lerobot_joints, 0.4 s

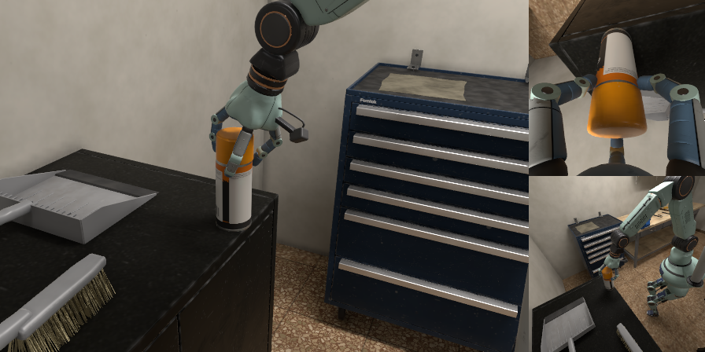R joints -35 16 104 -9 32 -52, 451 318 130, 31 21 -93, -9 98 19, 60, tips 0 -37 145, 30 20 145, -35 20 147. Torso joints 267. Camera -284 550 462, 84 -33 -43, -35 -94 3
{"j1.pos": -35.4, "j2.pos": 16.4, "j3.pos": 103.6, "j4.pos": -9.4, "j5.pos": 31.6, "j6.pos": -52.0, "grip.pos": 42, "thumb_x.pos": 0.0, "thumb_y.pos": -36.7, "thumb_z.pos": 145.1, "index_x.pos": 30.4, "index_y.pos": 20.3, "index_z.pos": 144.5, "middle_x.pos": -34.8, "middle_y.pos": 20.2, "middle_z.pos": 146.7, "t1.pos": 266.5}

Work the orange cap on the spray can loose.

{"j1.pos": -35.5, "j2.pos": 16.4, "j3.pos": 103.2, "j4.pos": -9.2, "j5.pos": 32.2, "j6.pos": -52.1, "grip.pos": 44, "thumb_x.pos": 0.0, "thumb_y.pos": -39.4, "thumb_z.pos": 145.4, "index_x.pos": 32.1, "index_y.pos": 21.7, "index_z.pos": 144.9, "middle_x.pos": -36.7, "middle_y.pos": 21.2, "middle_z.pos": 146.7, "t1.pos": 266.4}
